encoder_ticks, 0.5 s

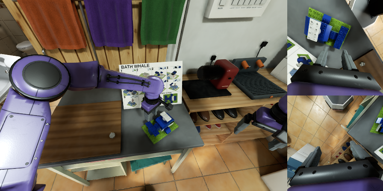R joints 151 95 53 128 44 145 -171, 351 -376 237, 0 0 -100, 50 86 0, 94. L joints 125 3 49 87 -27 -72 127, 498 -5 127, 0 0 -100, -76 65 -1, 45. Torso joints 755. Base. Camera 132 6 634, 71 5 -70, 7 -100 0
3764,3130,2648,3502,2544,3698,101,94,3467,2088,2601,3034,1739,1234,3495,45,755,0,0,2048

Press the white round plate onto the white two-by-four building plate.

3764,3131,2648,3503,2543,3697,102,94,3613,2269,2443,3315,1660,1381,3658,45,755,0,0,2048
